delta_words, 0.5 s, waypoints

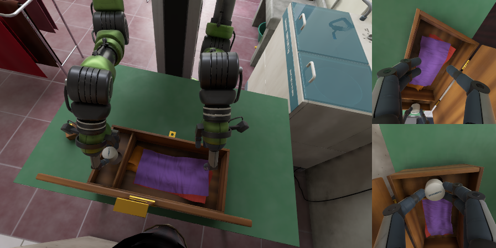R -188 542 185, -1 100 0, 19 0 98, 32, tips 0 -25 145, 12 25 147, -12 24 146. L 89 488 169, -3 98 -17, 13 -17 -98, 50, tips 0 34 146, 12 -33 147, -12 -33 147. Base. Camera 651, 7 88 47, 100 -8 0

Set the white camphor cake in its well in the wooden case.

R right 2 down 18 tipaway 0 close 14t500510497i500490498m500492498 L right 0 close 1t500500500i500500500m500500500 B500500500
